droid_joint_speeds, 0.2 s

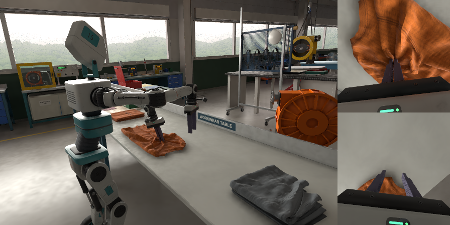R joints 92 63 -92 78 -89 90 -99, 503 -452 962, 0 0 -100, -91 -41 0, 60. L joints 77 -14 -101 66 68 -67 -60, 457 -181 828, 23 -16 -96, -53 81 -26, 4. Torso joints 388. Base. Camera -401 -1369 1417, 60 76 -25, 78 -63 -5

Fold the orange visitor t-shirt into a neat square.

[0.00, 0.00, 0.00, 0.00, 0.00, 0.00, 0.00, 0.53, 0.00, -0.08, 0.05, -0.17, 0.08, -0.04, -0.11, 0.81, 0.000, 0.000, 0.000, 0.00]
